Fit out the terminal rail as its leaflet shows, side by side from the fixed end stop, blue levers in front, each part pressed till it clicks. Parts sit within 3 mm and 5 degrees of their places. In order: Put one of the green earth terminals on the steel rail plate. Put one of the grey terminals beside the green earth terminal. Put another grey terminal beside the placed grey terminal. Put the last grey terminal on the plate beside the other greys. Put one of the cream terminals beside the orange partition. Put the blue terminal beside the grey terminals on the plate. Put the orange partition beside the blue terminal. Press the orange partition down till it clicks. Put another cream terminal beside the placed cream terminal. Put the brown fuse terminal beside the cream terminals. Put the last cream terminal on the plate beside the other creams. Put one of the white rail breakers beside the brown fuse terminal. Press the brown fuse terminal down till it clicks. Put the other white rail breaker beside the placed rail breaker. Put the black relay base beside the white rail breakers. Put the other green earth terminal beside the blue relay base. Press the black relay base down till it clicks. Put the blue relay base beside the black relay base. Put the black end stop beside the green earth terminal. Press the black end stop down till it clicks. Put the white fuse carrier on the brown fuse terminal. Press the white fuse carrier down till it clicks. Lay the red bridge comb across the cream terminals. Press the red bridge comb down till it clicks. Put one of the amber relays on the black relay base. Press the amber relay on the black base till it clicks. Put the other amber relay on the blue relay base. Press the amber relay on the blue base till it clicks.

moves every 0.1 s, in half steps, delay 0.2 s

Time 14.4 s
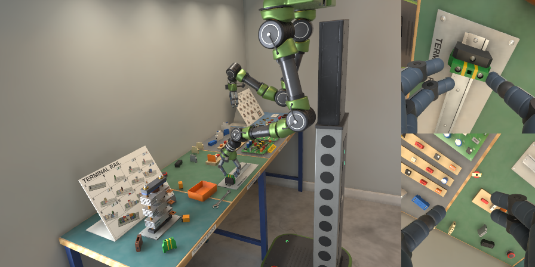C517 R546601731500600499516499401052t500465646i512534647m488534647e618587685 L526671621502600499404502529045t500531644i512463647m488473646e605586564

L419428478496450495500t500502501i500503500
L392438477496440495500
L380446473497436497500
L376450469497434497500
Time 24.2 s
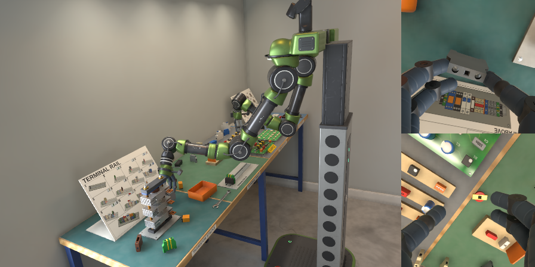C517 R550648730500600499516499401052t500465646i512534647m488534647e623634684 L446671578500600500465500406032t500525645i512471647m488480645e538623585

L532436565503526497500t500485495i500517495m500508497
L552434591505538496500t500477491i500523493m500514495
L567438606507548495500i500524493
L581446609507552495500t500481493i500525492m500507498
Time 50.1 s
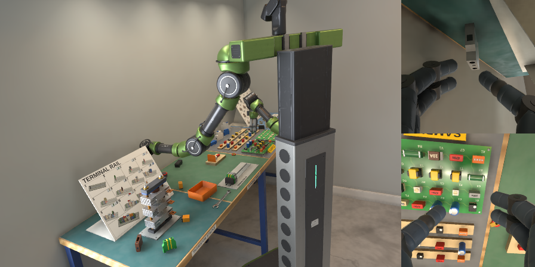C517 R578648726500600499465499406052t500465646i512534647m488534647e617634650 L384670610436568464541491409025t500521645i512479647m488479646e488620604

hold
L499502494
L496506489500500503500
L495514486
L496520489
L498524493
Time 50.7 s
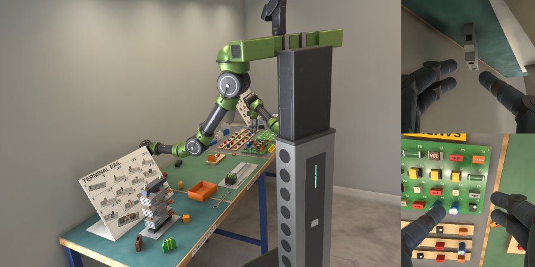C517 R578648726500600499465499406052t500465646i512534647m488534647e617634650 L384670609435567464541492409025t500521645i512479647m488479646e487620604

L500524497
L501524498
L502522497
L502516497
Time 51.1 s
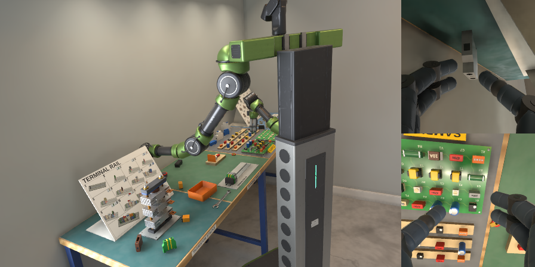C517 R578648726500600499465499406052t500465646i512534647m488534647e617634650 L383675608435567464541492409025t500521645i512479647m488479646e486619604

hold
L503500500
Lt500496500i500504500m500504500
Lt500496499i500503499m500503499
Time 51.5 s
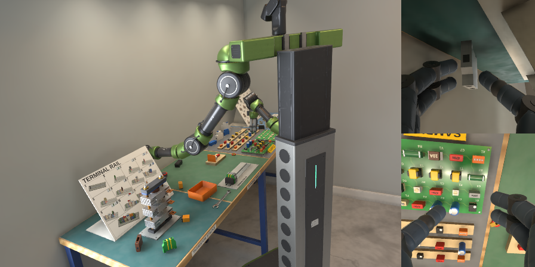C517 R578648726500600499465499406052t500465646i512534647m488534647e617634650 L383678608435567464542492409024t500521645i512479647m488480646e485618604

Lt500486495i500511497m500511497
Lt500497499i500503499m500502499
Lt500490496i500509497m500508497
Lt500494498i500506498m500505499
Lt500491496i500507497m500507498
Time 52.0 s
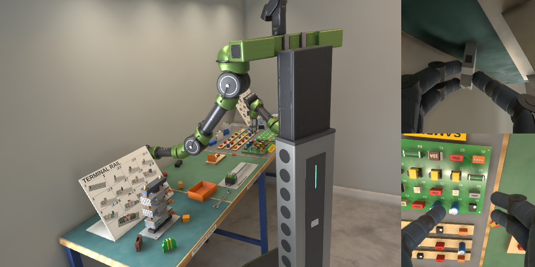C517 R578648726500600499465499406052t500465646i512534647m488534647e617634650 L383677608435567464541492409010t500513643i512486645m488486645e486618604

Lt500483491i500514494m500514494
Lt500475485i500521490m500521490
Lt500473483i500523488m500523488
Lt500473483i500525488m500524488
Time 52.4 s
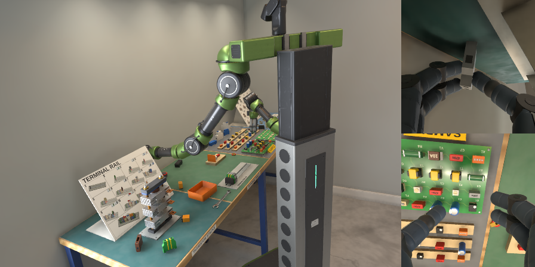C517 R578648726500600499465499406052t500465646i512534647m488534647e617634650 L383677608435567464541492409006t500511642i512487645m488487644e486618604

Lm500525488
hold
L503496500
L503494500
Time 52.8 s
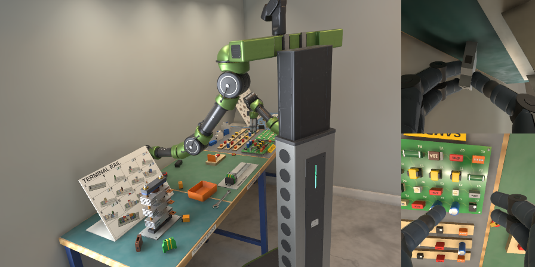C517 R578648726500600499465499406052t500465646i512534647m488534647e617634650 L383678608435567464541492409005t500510641i512488645m488488645e486618604

L503490500
L503486500
L501480498
L501476498
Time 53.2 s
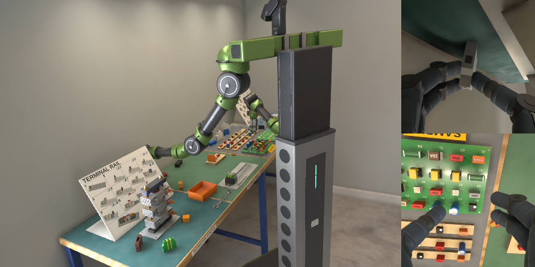C517 R578648726500600499465499406052t500465646i512534647m488534647e617634650 L383677608435567464541492409005t500510641i512488645m488488645e486619604

L504480498
hold
hold
hold
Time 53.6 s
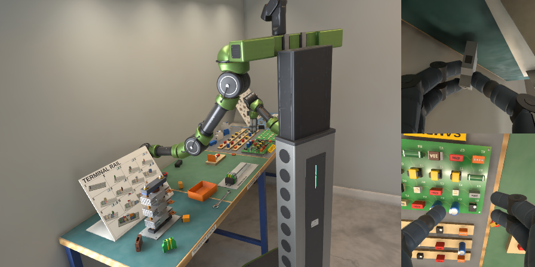C517 R578648726500600499465499406052t500465646i512534647m488534647e617634650 L383674608435567464541492409005t500510641i512488645m488488645e486619604

L507488510
L514478521
L523470532
L531468538
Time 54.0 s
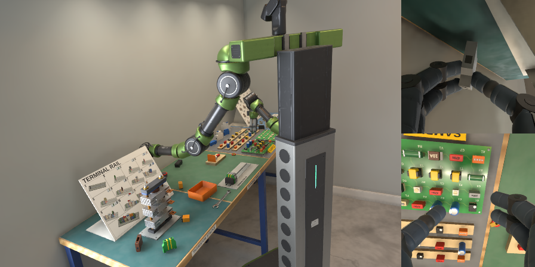C517 R578648726500600499465499406052t500465646i512534647m488534647e617634650 L384673609435567464541492409005t500510641i512488645m488488645e487620604

L536470542
L539472544
L545474546500504500500
L551476548502508501500t500474485i500525487m500525487
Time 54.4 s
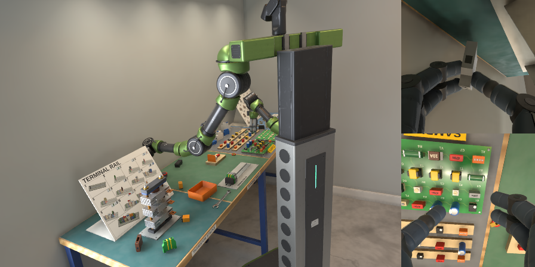C517 R578648726500600499465499406052t500465646i512534647m488534647e617634650 L388668615435567464541492409005t500510641i512488645m488488645e489620605

L563478552503514500500
L574478555504520501500
L587480557506526502500
L597484557508534503500
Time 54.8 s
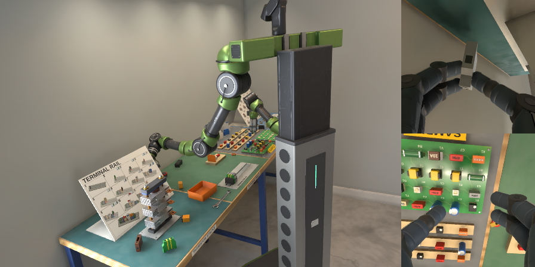C517 R578648726500600499465499406052t500465646i512534647m488534647e617634650 L398664625433568470535493407005t500510642i512488645m488488645e498625606

L605488553510538503500
L609490548510542503500
L611494542512542504500
L613498539512544504500
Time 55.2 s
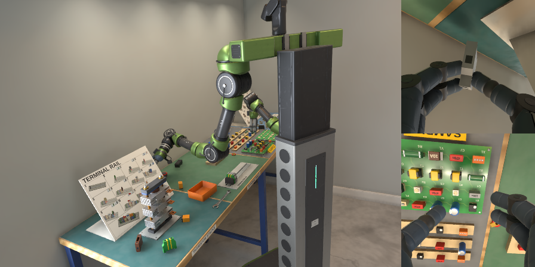C517 R578648726500600499465499406052t500465646i512534647m488534647e617634650 L415662635427568488515498401005t500510642i512488645m488488645e514632599

L614502535512544504500
L616506532510542503500
L617510530510540503500
L618516528510538503500
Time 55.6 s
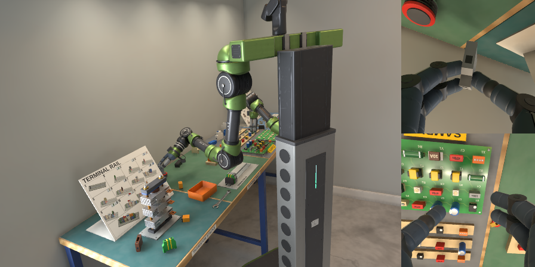C517 R578648726500600499465499406052t500465646i512534647m488534647e617634650 L433662643426566511490505401005t500510642i512488645m488488645e529637586

L615526526508534503500
L610534522506526502500
L591540518504516501500
L565538513
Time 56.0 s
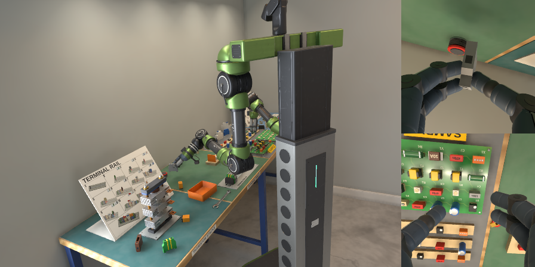C517 R578648726500600499465499406052t500465646i512534647m488534647e617634650 L450665647428564527472509404005t500510642i512488645m488488645e536637576

L537526507
Lm500525486
L506502499500502500500
hold
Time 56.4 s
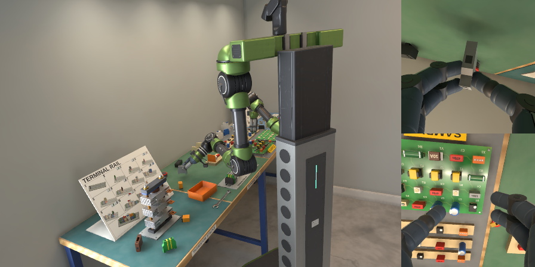C517 R578648727500600499465499406052t500465646i512534647m488534647e617634650 L461671650429564531467510406005t500510642i512488645m488488645e539637569

hold
hold
hold
hold
L500500500
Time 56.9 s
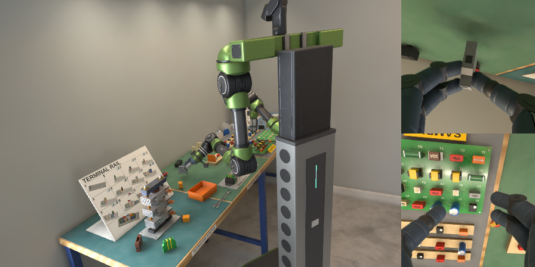C517 R578648727500600499465499406052t500465646i512534647m488534647e617634650 L461671650430564532467510406005t500510642i512488645m488488644e539637569

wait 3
L501512498501502498500
L501522498501504498500
L500528497
L500524497
L501520498
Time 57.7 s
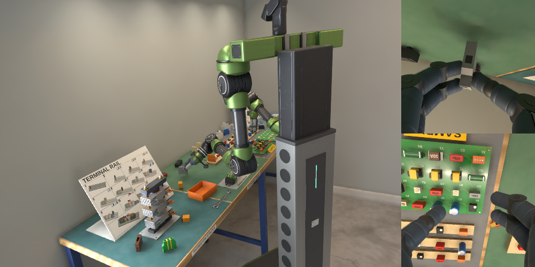C517 R578648727500600499465499406052t500465646i512534647m488534647e617634650 L461674650431564533466511407005t500510642i512488645m488488644e539637568

L501518498
L503514500
L501506498
hold
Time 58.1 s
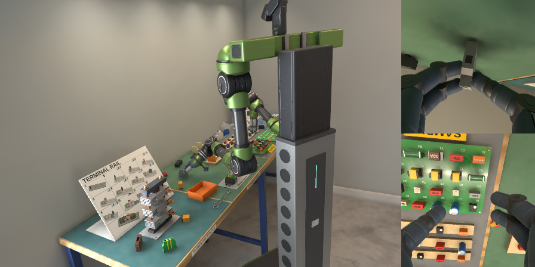C517 R578648727500600499465499406052t500465646i512534647m488534647e617634650 L461678650431564533465511407005t500510642i512488645m488488644e539637568

hold
Lt500486494i500513495m500514494
Lt500501500i500501500m500501500
Lt500501500i500499500m500499500
Lt500502500i500498500m500497500
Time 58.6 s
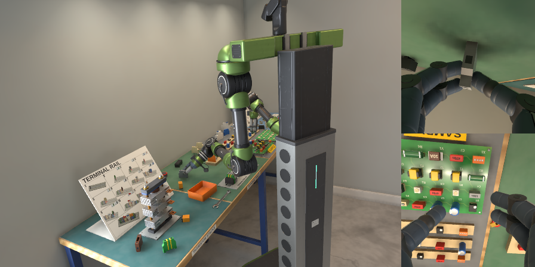C517 R578648727500600499465499406052t500465646i512534647m488534647e617634650 L461678650431564533465511407008t500512642i512487645m488487645e539637568

Li500498500
hold
hold
hold
Lt500502500i500499500m500499500
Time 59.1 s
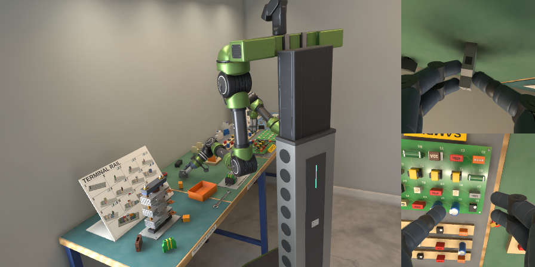C517 R578648727500600499465499406052t500465646i512534647m488534647e617634650 L461678650431564533465511407012t500513642i512485645m488485645e539637568

L501496498
L501486498t500504501i500496500m500497500
L501472498t500505502i500496501m500496501
L501456498t500506502i500496501m500496501
L501442498t500505502i500497501m500497501
L502434504494506495500t500511502i500490501m500490501
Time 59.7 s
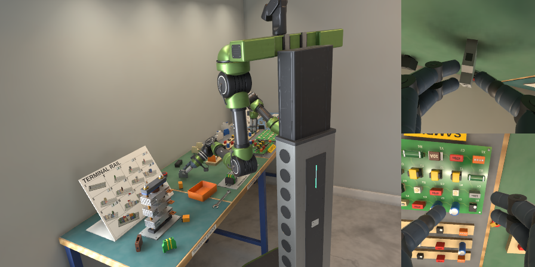C517 R578648727500600499465499406052t500465646i512534647m488534647e617634650 L461675650431564533465511407020t500518644i512481646m488481645e539637568

L504428515484518485500t500514501i500486500m500486501
L506436525472536474500i500488500
L510454530460552463500t500507500m500493500
L510474527453564460500
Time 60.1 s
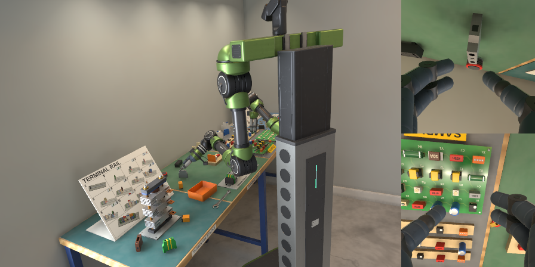C517 R578648726500600499465499406052t500465646i512534647m488534647e617634650 L462665651436569534460508409043t500531646i512470647m488471647e538637571

L510484523450574460500
L505490514452580464500
L499490504454584468500
L490494497455584474500
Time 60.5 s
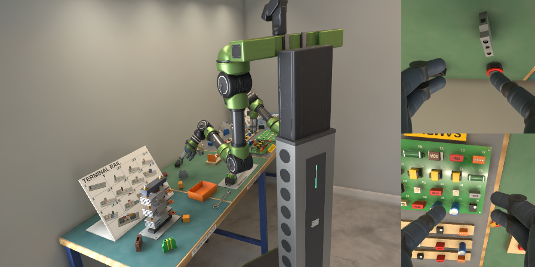C517 R578648727500600499465499406052t500465646i512534647m488534647e617634650 L464661656466589531430499428052t500535646i512466647m488466647e534637580

L482496491454586481500
L472506487458584486500
L468516483463578490500
L471530486472560494500
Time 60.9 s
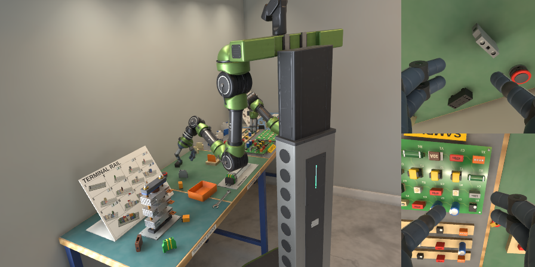C517 R578648726500600499465499406052t500465646i512534647m488534647e617634650 L463660656491598518407498464052t500535646i512466647m488466647e530637586

L480538487482540497500
L492536491491522498500
hold
hold
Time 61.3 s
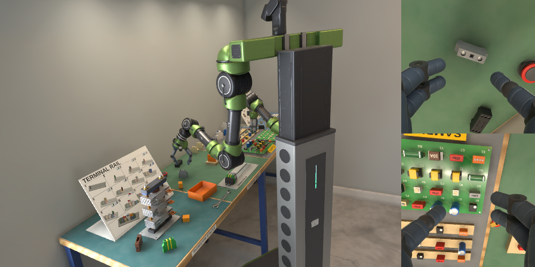C517 R578648727500600499465499406052t500465646i512534647m488534647e617634650 L458664654500600502400500502052t500535646i512466647m488466647e527636588

L501502498
hold
hold
L501514498500496500500
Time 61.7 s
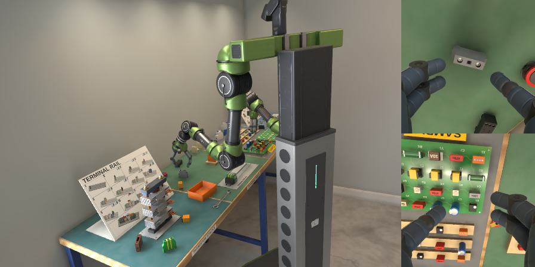C517 R578648726500600499465499406052t500465646i512534647m488534647e617634650 L458667653501600500400501506052t500535646i512466647m488466647e527636588

L503530500499494502500t500497500i500503500m500503500
L503540500499494502500t500494499i500504499m500505499
L503540500t500497500i500503500m500503500
L501530498502498501500t500495500i500505500m500505500
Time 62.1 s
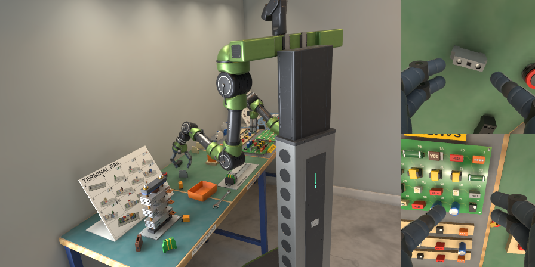C517 R578648726500600499465499406052t500465646i512534647m488534647e617634650 L458671653500600500400500504049t500534646i512467647m488467647e528637587

Lt500496500m500504500
L498506499t500495500i500505500m500505500
Lt500499500i500501500m500501500
L496500499t500488496i500509498m500509498
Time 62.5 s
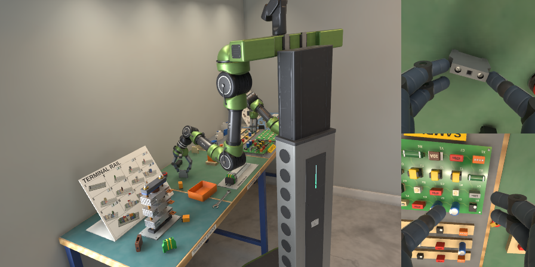C517 R578648727500600499465499406052t500465646i512534647m488534647e617634650 L458675653500600500400500503039t500528645i512472646m488473646e528637586

L496498499t500477491i500519495m500517495
L496492499t500474489i500523493m500520494
L498484499t500480493i500523493m500511496
L501474498t500486496i500523494m500503499
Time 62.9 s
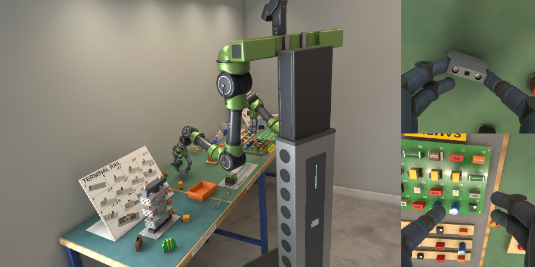C517 R578648726500600499465499406052t500465646i512534647m488534647e617634650 L457675653500600500400500503027t500522643i512470647m488485643e528637587

L501468498t500493499i500521495m500496502
L501474498t500496500i500518496m500493503
Lt500498500i500515497m500491503
Lt500499500i500512497m500492502
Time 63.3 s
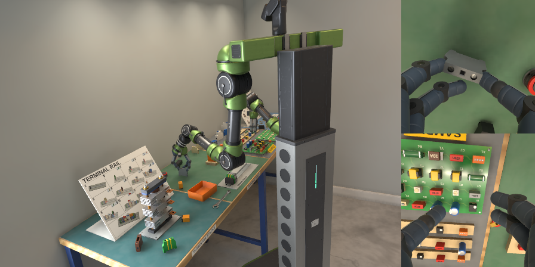C517 R578648726500600499465499406052t500465646i512534647m488534647e617634650 L457672653500600500400500503024t500521644i512468647m488490642e527636587

Lt500499500i500510498m500493502
Lt500499500i500508498
Lt500497500i500510498m500498501
L508488499t500494499i500511498m500501500
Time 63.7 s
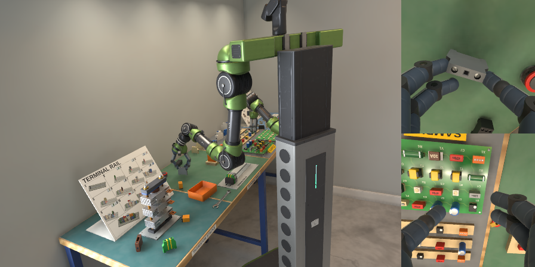C517 R578648726500600499465499406052t500465646i512534647m488534647e617634650 L457671653500600500400500503031t500525645i512471647m488481645e527636588

L518470499500502500500t500493498
L543446502499506502500t500488496i500513496m500505498
L578426513500510503500t500485495i500517495m500507498
L612420521499514504500
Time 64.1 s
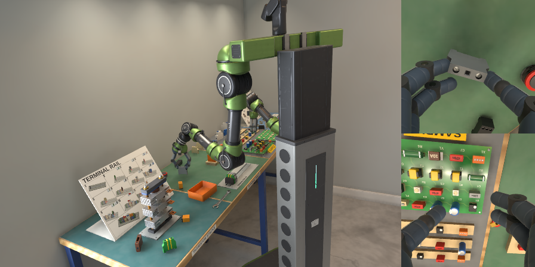C517 R578648726500600499465499406052t500465646i512534647m488534647e617634650 L458668653500600500400500503032t500525645i512472647m488481645e528637587

L638424526500518503500t500486496i500520495m500505499
L653434522500520503500t500487496m500502499
L663446512502522501500t500488497i500517496
L667456497503522500500t500491498i500516496m500498501
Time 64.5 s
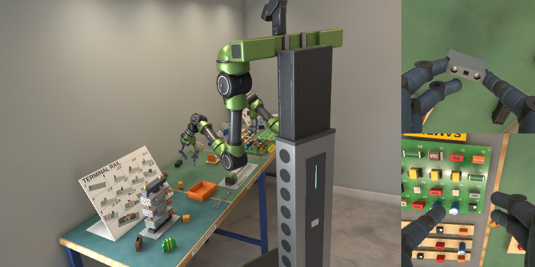C517 R578648726500600499465499406052t500465646i512534647m488534647e617634650 L473657656497600500401497510027t500523645i512471647m488487644e531637586

L669466481504520498500t500492498m500497501
L666476461502520497500t500493498i500515496m500497501
L659488441501518496500t500494498i500514496m500497501
L639504421499516494500
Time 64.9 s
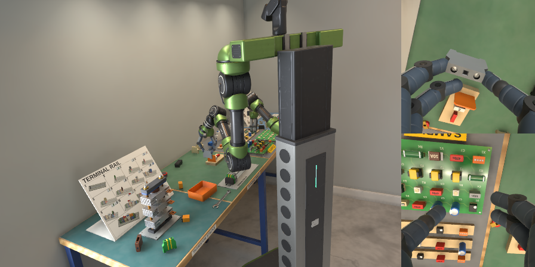C517 R578648727500600499465499406052t500465646i512534647m488534647e617634650 L500649658496600502403495522027t500523645i512470647m488486644e535637580

L609522407496510492500i500515496
L575532409493504492500t500490498i500516496m500501500
L543534422490500493500t500489497i500517495m500502499
L519526447492498494500t500488497
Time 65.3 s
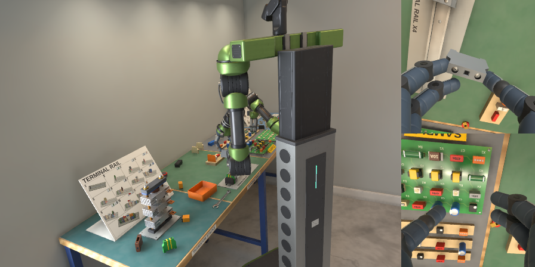C517 R578648727500600499465499406052t500465646i512534647m488534647e617634650 L526649645498600502405498532029t500524645i512471647m488484645e533636562

Lt500489497i500517496
L504506488t500490497i500516496
Li500515496
Lm500499500
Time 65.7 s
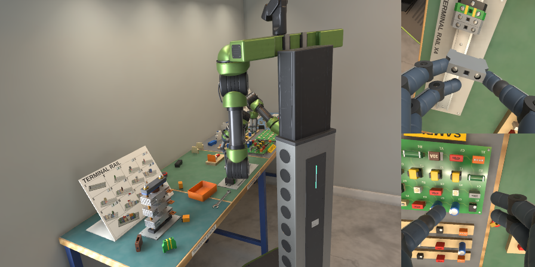C517 R578648726500600499465499406052t500465646i512534647m488534647e617634650 L530653636501600498405501531028t500524645i512471647m488485644e531635556

L501500498t500491498i500516496m500499501
hold
hold
L502508484
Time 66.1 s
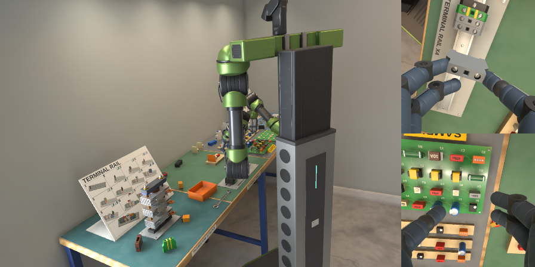C517 R578648727500600499465499406052t500465646i512534647m488534647e617634650 L530653636501600498405502531029t500524645i512471647m488485644e531635556

L501522468t500492498i500514497
L501540461t500493498i500513497m500499500
L502556467502498501500
L500566480t500494498
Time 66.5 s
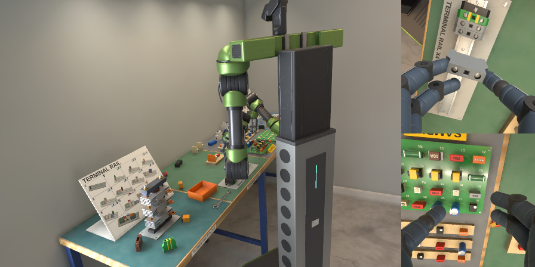C517 R578648727500600499465499406052t500465646i512534647m488534647e617634650 L530656634501600498405502531029t500524645i512471647m488484645e530634553

L500570490m500499500
L499564494t500493498i500515496
L499552494t500491498i500516496m500501500
L499538494t500489497i500517495m500503499
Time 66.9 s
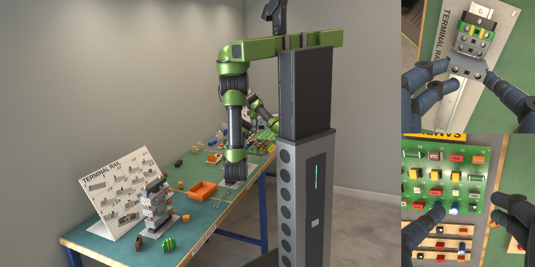C517 R578648726500600499465499406052t500465646i512534647m488534647e617634650 L530667630501600498405501530030t500525645i512471647m488483645e528631545

L499528494
L499524494
L499524494t500490497i500515496m500500501
L499526494
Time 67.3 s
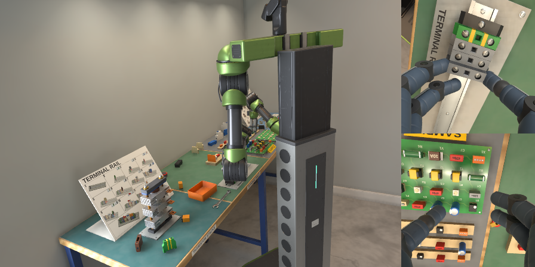C517 R578648726500600499465499406052t500465646i512534647m488534647e617634650 L530674630501600498405501530028t500524645i512472647m488486644e527630542

L498530493
L496528492t500488496i500517497m500501499
Lt500489497i500516498m500500499
L498526493t500493499i500512500m500497500
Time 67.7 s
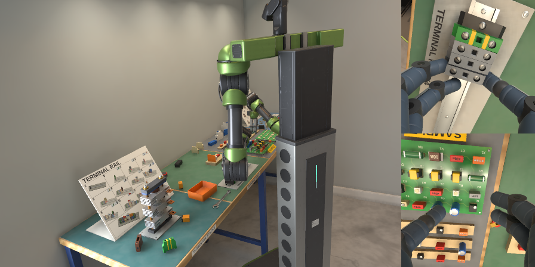C517 R578648726500600499465499406052t500465646i512534647m488534647e617634650 L530675629501600499405502530029t500523644i512469645m488485645e528630541

Lt500496500i500511501m500494502
hold
hold
L501510496t500498500i500506499m500500499
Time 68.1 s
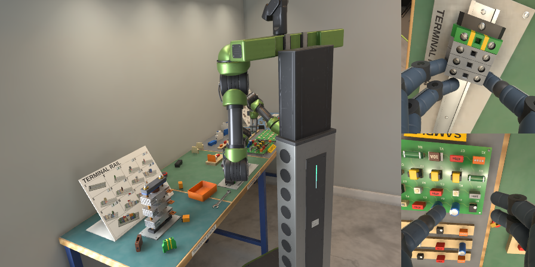C517 R578648726500600499465499406052t500465646i512534647m488534647e617634650 L529675630502600499405502530030t500523644i512468646m488482645e528630541

L504500498t500501500i500501500m500502499
L507494498t500502500i500499500m500501499
L510488497t500503500i500497500m500498500
L508474496t500503500i500495500m500496500
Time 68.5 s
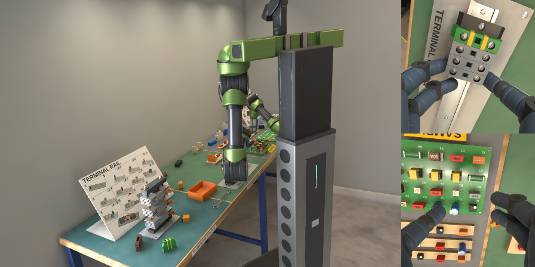C517 R578648727500600499465499406052t500465646i512534647m488534647e617634651 L530675630501600498405501530032t500524644i512468646m488482645e527630542

L506460505t500499500i500499500m500499500
L503448537503496500500t500507501i500495500m500489501
L500448577506490499500t500508501i500497500m500488501
L494458618508482499500i500499500m500489501
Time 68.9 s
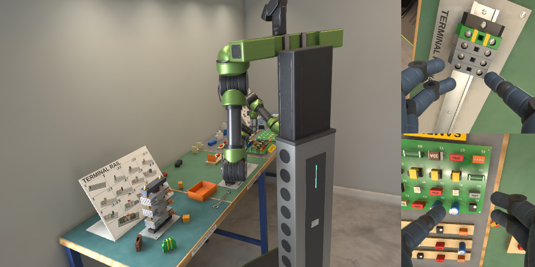C517 R578648726500600499465499406052t500465646i512534647m488534647e617634651 L530671630501600498405501530038t500527644i512465646m488479645e527630542

L490472644511476498500i500503500
L482482658514472498500t500501500
L475486661517472498500m500498500
L467486658518472496500
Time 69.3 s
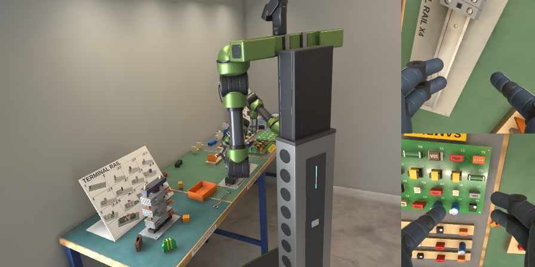C517 R578648727500600499465499406052t500465646i512534647m488534647e617634650 L529664649502600503402501520052t500535645i512464646m488467646e532636560

L460484655518472496500
L452478651517470498500
L443474650518470499500
L437468645518470499500
